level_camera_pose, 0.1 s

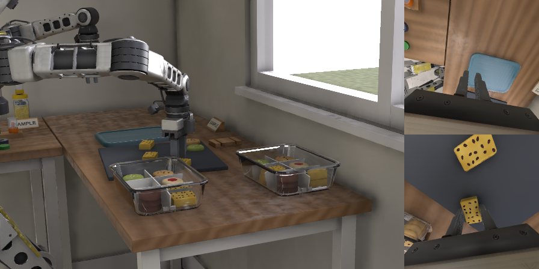R -76 455 1678, 0 100 0, 37 0 93, 35. L -380 286 2107, 0 100 0, 93 0 36, 15. Base. Camera 1268, -1 22 97, 100 3 0
R481614670500600500537500593035 L405571777500600500593500536015 B500500500

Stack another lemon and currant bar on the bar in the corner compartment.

R481614670500600500537500593031
